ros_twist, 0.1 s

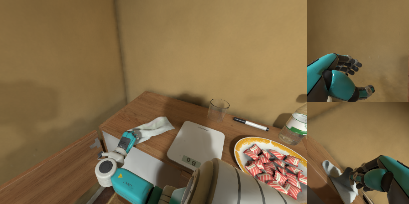R 340 -349 829, 12 -80 -59, 9 -58 81, 0, tips 10 34 81, 13 37 84, 3 33 84, -8 29 80, -17 30 72. L 339 210 792, 76 -44 -47, -64 -63 -44, 35, tips 10 -9 82, 14 -53 83, 2 -54 83, -8 -54 80, -18 -55 72. Head -60 33. Camera 90 -77 1223, 42 -73 -55, -87 -50 0

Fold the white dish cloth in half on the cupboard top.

right_twist: {linear: {x: -0.015, y: 0.008, z: -0.016}, angular: {x: 0.00, y: 0.00, z: -0.12}}
right_gripper: {position: 0.000}
right_thumb: {thumb_x: 0.000, thumb_y: 0.000, thumb_z: 0.000}
right_index: {index_x: 0.000, index_y: 0.000, index_z: 0.000}
right_middle: {middle_x: 0.000, middle_y: 0.000, middle_z: 0.000}
right_ring: {ring_x: 0.000, ring_y: 0.000, ring_z: 0.000}
right_little: {little_x: 0.000, little_y: 0.000, little_z: 0.000}
left_twist: {linear: {x: 0.000, y: 0.000, z: 0.000}, angular: {x: 0.00, y: 0.00, z: 0.00}}
left_gripper: {position: 0.035}
left_thumb: {thumb_x: 0.000, thumb_y: 0.000, thumb_z: 0.000}
left_index: {index_x: 0.000, index_y: 0.000, index_z: 0.000}
left_middle: {middle_x: 0.000, middle_y: 0.000, middle_z: 0.000}
left_ring: {ring_x: 0.000, ring_y: 0.000, ring_z: 0.000}
left_little: {little_x: 0.000, little_y: 0.000, little_z: 0.000}
head: {pan: 0.00, tilt: 0.00}
